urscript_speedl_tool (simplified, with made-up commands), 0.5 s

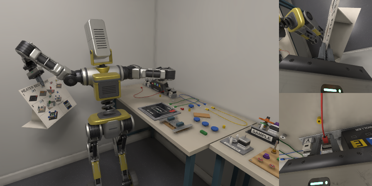R 233 516 1579, 26 96 14, -49 1 87, 30. L -724 352 1223, 46 86 -23, -86 49 10, 3. Base. Camera 573, 0 32 95, 100 0 0

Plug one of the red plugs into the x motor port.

right: speedl(in_tool([0.003, -0.001, -0.036, 0.01, -0.01, 0.01]), a=5)
right: rq_move(186)
left: speedl(in_tool([0.000, 0.000, 0.000, 0.00, 0.00, 0.00]), a=5)
left: rq_move(255)
set_base([0.000, 0.000, 0.000])
